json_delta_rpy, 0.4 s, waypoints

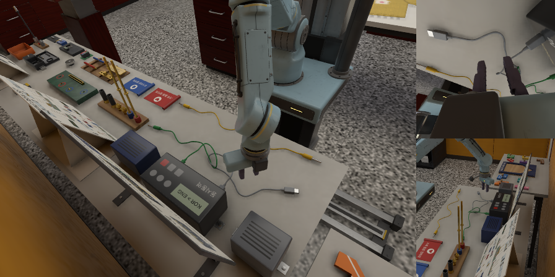R 548 181 857, 0 0 -100, 82 -58 0, 29. Base. Camera 868 370 1402, -46 -50 -74, -65 76 -11

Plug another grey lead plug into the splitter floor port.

{"arm": {"position": {"x": -35.4, "y": 37.6, "z": -15.7}, "rotation": {"roll": 0.4, "pitch": 0.2, "yaw": 35.9}}, "base": {"forward": 0.0, "left": -0.2, "turn_left": 0.0}}
